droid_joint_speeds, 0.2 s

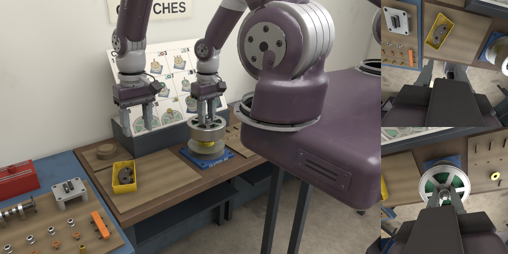R joints -25 46 29 72 0 32 25, 471 4 144, 0 0 -100, 0 -100 0, 30. L joints 11 29 33 92 -1 27 -9, 439 263 195, -1 1 -100, 0 -100 -1, 52. Torso joints 799. Base. Camera -197 532 532, 74 -51 -44, -57 -82 -1

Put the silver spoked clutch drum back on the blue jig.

[0.00, 0.01, 0.01, 0.00, 0.00, -0.02, 0.01, 0.58, 0.00, 0.00, 0.00, 0.00, 0.00, 0.00, 0.00, 0.44, -0.001, 0.000, 0.000, 0.00]
